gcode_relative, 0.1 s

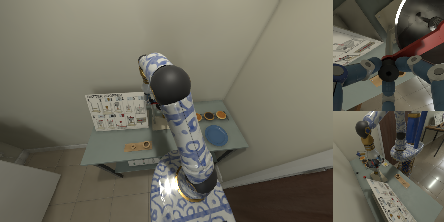R 529 127 288, 1 1 -100, -94 -34 -1, 22, tips 0 -19 146, 16 10 146, -16 9 146. Base. Camera 14 135 806, 61 -13 -78, -21 -98 0

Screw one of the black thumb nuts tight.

G91 G1 X0.0 Y0.0 Z0.0 A0.0 B0.0 C0.0 S25.0
M100 (thumb) 0.0 -1.7 -0.3
M100 (index) 2.1 0.8 -0.3
M100 (middle) -2.1 1.5 -0.3
